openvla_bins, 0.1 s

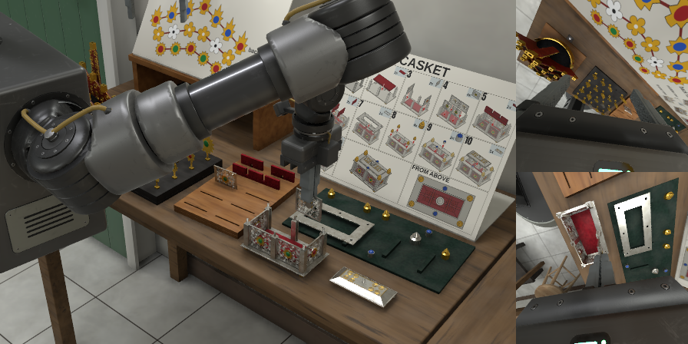R 90 38 1200, -1 85 53, 66 -39 64, 1. L -224 -351 1525, 0 85 52, 98 10 -17, 110. Base. Camera 788, 1 -85 -52

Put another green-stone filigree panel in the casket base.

128 130 128 128 127 127 1 128 128 128 128 128 128 255 128 128 128
